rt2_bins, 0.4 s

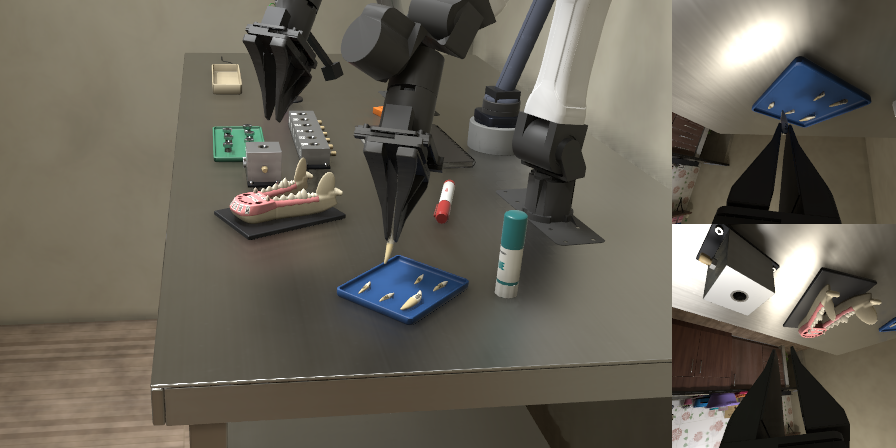R 413 140 112, 42 46 -78, -75 66 -2, 15. L 334 446 58, 32 52 -79, -85 53 1, 7. Camera 616 1250 425, -24 -89 -39, -97 24 4

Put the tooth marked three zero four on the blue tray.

0 143 78 145 119 135 159 206 126 131 120 130 124 133 248
